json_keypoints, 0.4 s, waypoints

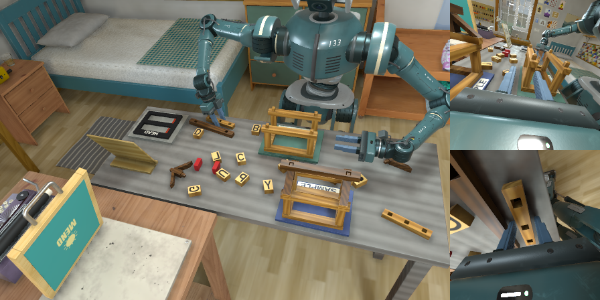R 220 -396 16, 6 30 -95, -98 18 0, 38. L 341 141 132, 6 -100 0, -100 -6 0, 37. Base. Camera 1253 183 1001, -62 -35 -70, -38 92 -12
{"right": {"points": [213.5, -432.2, 129.8, 248.8, -400.9, 15.7, 191.7, -390.7, 15.6]}, "left": {"points": [334.5, 260.8, 131.9, 313.0, 139.4, 131.5, 369.7, 142.6, 131.6]}, "base": [0.0, 0.0, 0.000]}

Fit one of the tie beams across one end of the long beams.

{"right": {"points": [213.4, -432.2, 129.9, 230.1, -397.6, 15.8, 210.4, -394.1, 15.7]}, "left": {"points": [334.7, 260.9, 131.8, 313.3, 139.5, 131.4, 370.0, 142.7, 131.5]}, "base": [-0.1, 0.0, 0.000]}
